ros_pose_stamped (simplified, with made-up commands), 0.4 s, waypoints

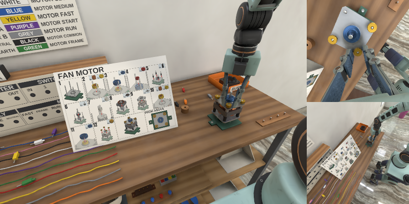R 375 -161 133, 0 0 -100, -72 -70 0, 25. Base. Camera 16 244 489, 77 -24 -59, -33 -94 -6
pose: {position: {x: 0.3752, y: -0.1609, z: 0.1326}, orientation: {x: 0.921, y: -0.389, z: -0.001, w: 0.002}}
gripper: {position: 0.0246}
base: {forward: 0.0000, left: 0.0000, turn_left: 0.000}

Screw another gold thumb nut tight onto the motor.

pose: {position: {x: 0.3752, y: -0.1609, z: 0.1296}, orientation: {x: 0.939, y: -0.344, z: -0.001, w: 0.002}}
gripper: {position: 0.0087}
